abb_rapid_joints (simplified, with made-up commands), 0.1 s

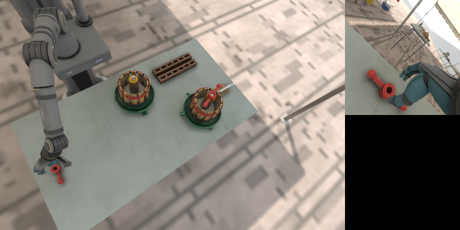R joints 21 64 -4 64 -44 48 100, 537 -312 831, -1 0 -100, -6 -100 0, 50, tips 13 8 105, 20 70 105, 5 71 105. Torso joints 579. Base. Camera 871 -32 1775, -25 32 -92, 56 82 13
MoveAbsJ [21.3,64.2,-3.9,64.1,-44.4,47.8,100.1], v10, fine, tool0;
g_MoveTo 50.0;
Set_thumb [12.6,8.0,104.6];
Set_index [19.7,70.4,105.4];
Set_middle [5.0,70.8,105.2];
Set_torso [578.8];
Set_base [0.0,0.0,0.0];

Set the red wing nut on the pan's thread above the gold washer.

MoveAbsJ [21.0,66.4,-4.1,62.4,-44.3,47.8,101.0], v100, fine, tool0;
g_MoveTo 49.9;
Set_thumb [13.0,8.0,104.6];
Set_index [19.6,70.2,105.4];
Set_middle [5.0,70.6,105.2];
